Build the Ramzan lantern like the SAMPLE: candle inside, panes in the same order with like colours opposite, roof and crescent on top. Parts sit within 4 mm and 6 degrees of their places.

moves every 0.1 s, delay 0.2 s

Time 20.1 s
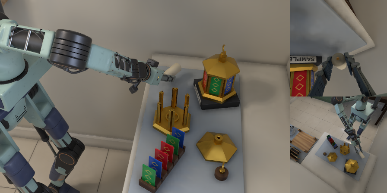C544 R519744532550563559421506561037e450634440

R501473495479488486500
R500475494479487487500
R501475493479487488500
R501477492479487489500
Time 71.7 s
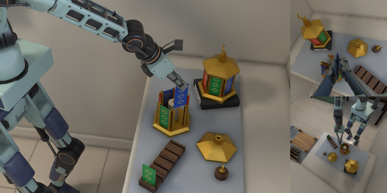C544 R527702471554582521537500407003e417598442

R500506500
R500506500
R500506500
R500506500
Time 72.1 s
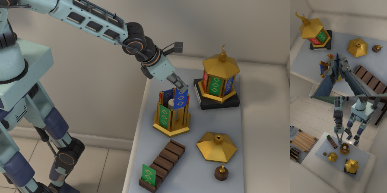C544 R527705471554582521537500407003e418598441

R500507501
R500513500
R500521500500500499500
R500528500
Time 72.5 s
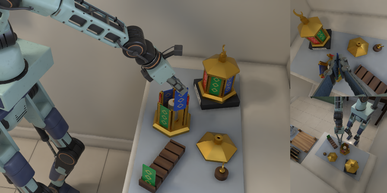C544 R527709471554582521537500407003e420600441

R500532500
R499532500
R499529500
R500522500
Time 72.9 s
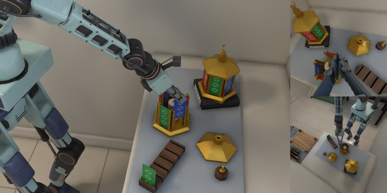C544 R527723471554581521537500407003e427605441

R500516500
R500509500
R500505500
R500502500
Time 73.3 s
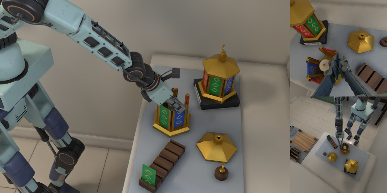C544 R527730471554581521537499407003e432608442

hold
hold
R500500500500500500510
hold
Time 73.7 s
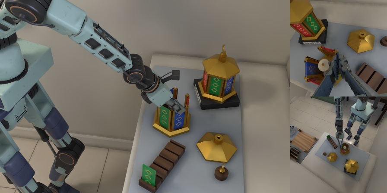C544 R527731471554581521537499407003e432608442

hold
hold
R500495500
R500486500
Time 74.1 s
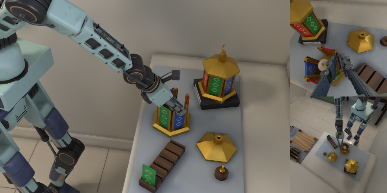C544 R527731471554581521537499407016e432608442

R496479495500501500500
R491477486500504500500
R487482476500509500500
R483492470500514500500
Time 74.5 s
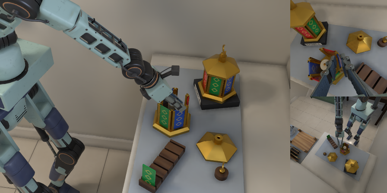C544 R526723468555581519534499406016e426604441

R482499467499518500503
R482501467499519500503
R483500468499519500500
R482499467499519501500
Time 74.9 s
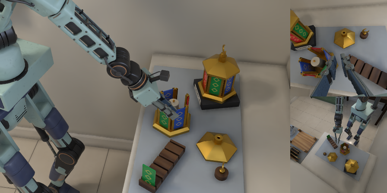C544 R517721453558581503506499400019e422595450

R482499468499518501500
R482500468499518500500
R482500468499519500500
R482499468499519501500
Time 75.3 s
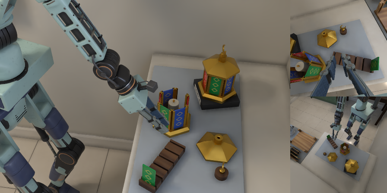C544 R510721440557581488482498402019e422591461

R482500467499519501503
R481500467499519501500
R482502469499516500500
R486507471499511500500
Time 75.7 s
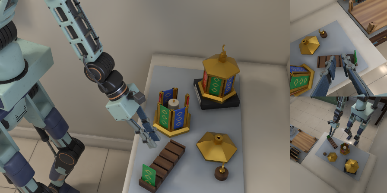C544 R502721426551581472455497411022e425589469

R491511478499506501500
R497511488499503501500
R501507497
R502504500
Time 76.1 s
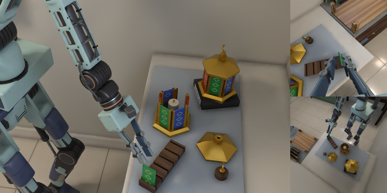C544 R498724416547581466445496416022e428592468

R501502500
hold
hold
R501506497502499499500
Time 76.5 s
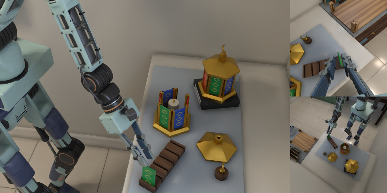C544 R498725416547581465445496416022e429593468

R503513495503499498500
R503517494
R504516496501499499500
R504512497
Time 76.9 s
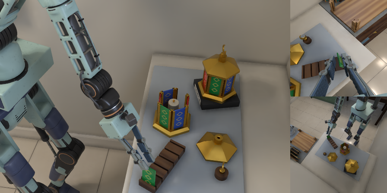C544 R500731415549581468446499416022e431596461

R502508497
R501505499
hold
R500501500
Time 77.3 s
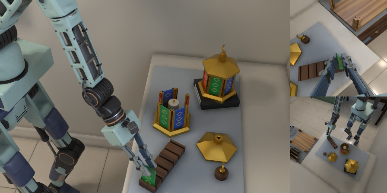C544 R501734414549581469446500416022e433599458

R500501500500500500478
R500500500
hold
hold
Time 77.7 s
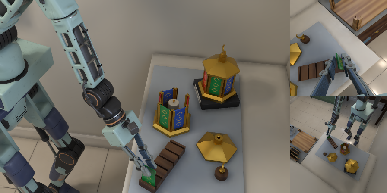C544 R501734413549581469446500416005e433599458

hold
hold
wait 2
R500492500
R500482500
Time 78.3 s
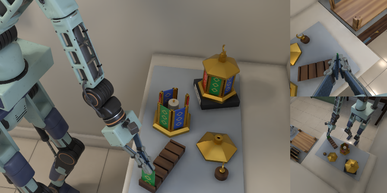C544 R501734414549581469446500416003e433599458

R500472502
R502466505
R506462514
R509462524500501500500
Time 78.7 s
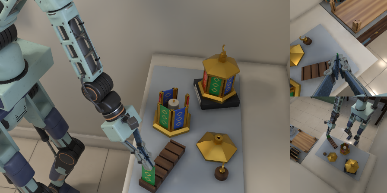C544 R501725414549581469446500416003e426592462

R513469532500502500500
R516475539500502500500
R517482542
R517486543500502500500
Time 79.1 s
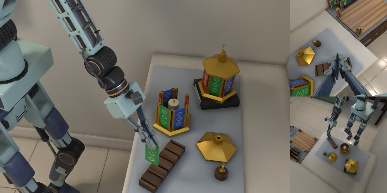C544 R506709428549581468445500417003e422586480

R517489545
R518490546500501500500
R518489547500501500500e499507544
R518490547500502500500e497508541
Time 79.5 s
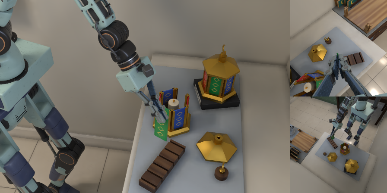C544 R512704445548581467443501418003e423587501

R518490547e497509538
R517489546499501500500e496510535
R517489547500501500500e496511533
R517490546500502500500e497512530
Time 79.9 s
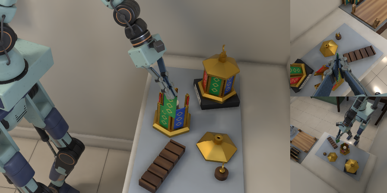C544 R521698468547581466441500419003e421591518

R518492546e499514528
R517496544e501515526
R513506534500500500500e504514520
R508515521
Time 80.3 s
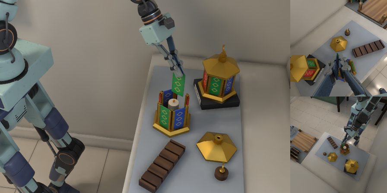C544 R528695486546581464439500421003e421597531

R504515510
R501510503
R500506500
hold
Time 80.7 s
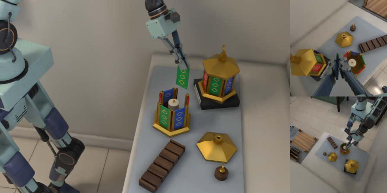C544 R531700495546581464439500421003e423601535

R500501500
hold
hold
R501503500
R501506500
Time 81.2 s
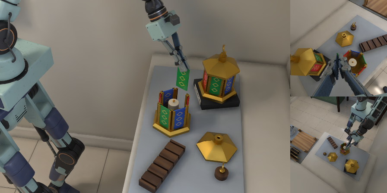C544 R531701494546581465439500421003e424601535

R501507500
R501506500
R500506500
R500506500
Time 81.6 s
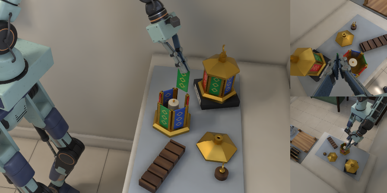C544 R531704495546581465439500421003e425603535

R500506499
R500507499
R500513500500501499500
R499520501
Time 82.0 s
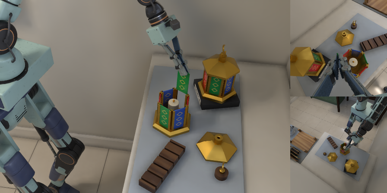C544 R531707494546581465439500421003e426604536

R499528501
R500533500
R500533500
R500529500
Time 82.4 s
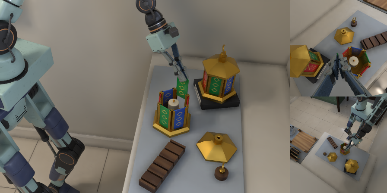C544 R531718495547581464438500421003e431610539

R500522501
R500516500
R500510500500501500500
R500505500
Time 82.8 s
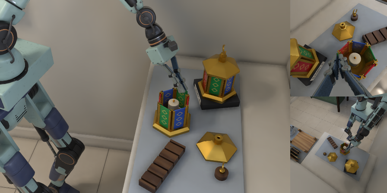C544 R531728495547581464438500421003e435616540

hold
hold
hold
R500500500500500500510
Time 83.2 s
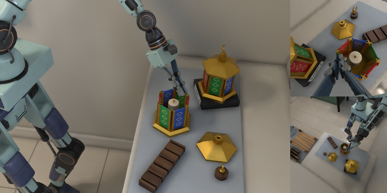C544 R531730495546581464438500422003e435617541

hold
hold
hold
R500495500
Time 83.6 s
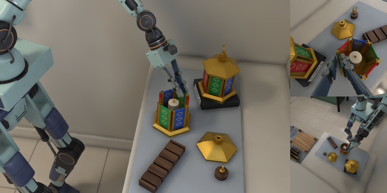C544 R531730495546581464438500422016e435617541

R500487500
R501479497500498500500
R503473493500496500500
R508477485500493499506
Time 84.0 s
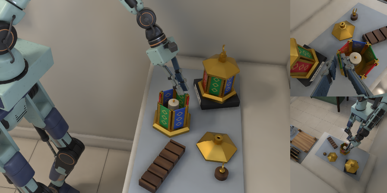C544 R531724494547581464439500420016e434613540

R513489478500487499500
R515500474500484499510
R514505474500483499500
R514507476500482499505
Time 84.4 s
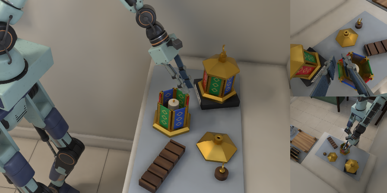C544 R536720485553580472453501412027e437604523

R513508477500482499500
R513509477500482499505
R513509478501482499500
R513509478501482499505
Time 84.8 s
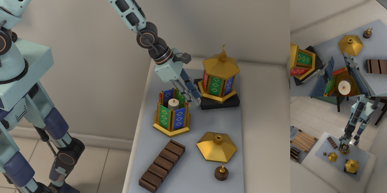C544 R542724475560579487478500402037e444601495

R513509477500483499500
R513509477500482499505
R513510477501482499500
R513509474501483498506
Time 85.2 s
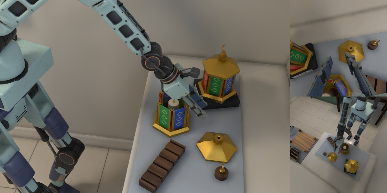C544 R548728465562579503505499400046e445608463

R514510474501483498500
R514512476501486499500
R513515482501491499500
R510514491500495499500
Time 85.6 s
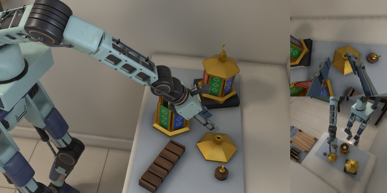C544 R554732454560578518528500404052e440627432

R506512497
R503507501
R501504502
hold
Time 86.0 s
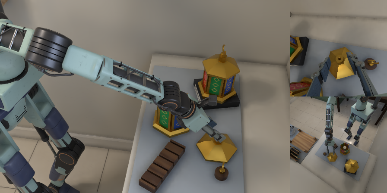C544 R557737451560577520533500406052e440635428

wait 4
R500500501
hold
hold
hold
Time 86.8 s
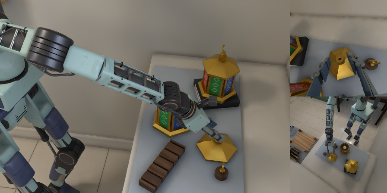C544 R557737452560577520533499405052e441635428

R502508500
R505516501
R507520502
R507519502500501500500
